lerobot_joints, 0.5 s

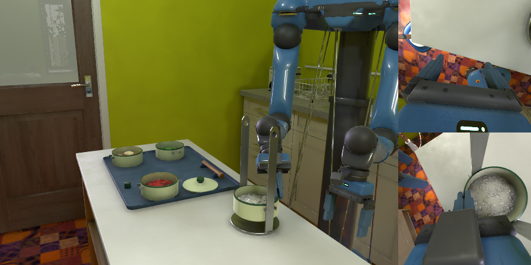R joints -22 14 94 16 -68 -23, 592 57 91, 49 48 -73, 70 -72 0, 6. L joints 4 18 94 1 -102 158, 570 245 61, 16 -1 -99, -32 -95 -4, 94. Torso joints 670. Base. Camera 1426 502 533, -72 -65 -27, -67 74 0
{"right_j1.pos": -22.4, "right_j2.pos": 13.7, "right_j3.pos": 94.4, "right_j4.pos": 16.1, "right_j5.pos": -67.6, "right_j6.pos": -22.6, "right_grip.pos": 6, "left_j1.pos": 4.1, "left_j2.pos": 17.7, "left_j3.pos": 93.8, "left_j4.pos": 1.4, "left_j5.pos": -102.1, "left_j6.pos": 157.5, "left_grip.pos": 100, "t1.pos": 670.1, "forward.pos": 0.0, "left.pos": 0.0, "turn_left.pos": 0.0}

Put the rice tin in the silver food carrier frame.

{"right_j1.pos": -22.6, "right_j2.pos": 12.7, "right_j3.pos": 90.5, "right_j4.pos": 16.2, "right_j5.pos": -62.7, "right_j6.pos": -23.9, "right_grip.pos": 0, "left_j1.pos": 4.1, "left_j2.pos": 17.6, "left_j3.pos": 93.8, "left_j4.pos": 1.4, "left_j5.pos": -102.1, "left_j6.pos": 157.5, "left_grip.pos": 100, "t1.pos": 670.2, "forward.pos": 0.0, "left.pos": -0.2, "turn_left.pos": 0.0}
